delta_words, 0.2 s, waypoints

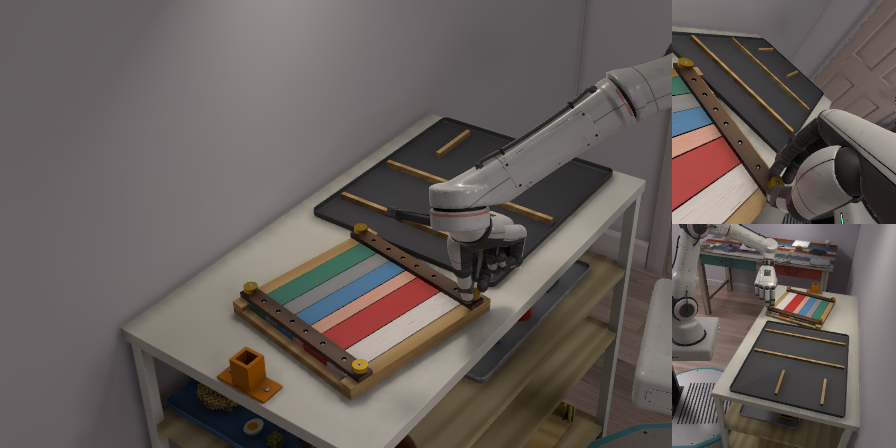R 191 1063 1392, 1 100 3, 45 -3 89, 13, tips 23 47 178, 34 81 178, 9 82 178, -14 57 94, -30 55 84. Base. Camera 1132, -2 55 83, 100 4 0

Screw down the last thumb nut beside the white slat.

R left 2 down 5 away 1 cw 13 close 13t501503499i500501500m500496499r500500500l500500500 B500500500
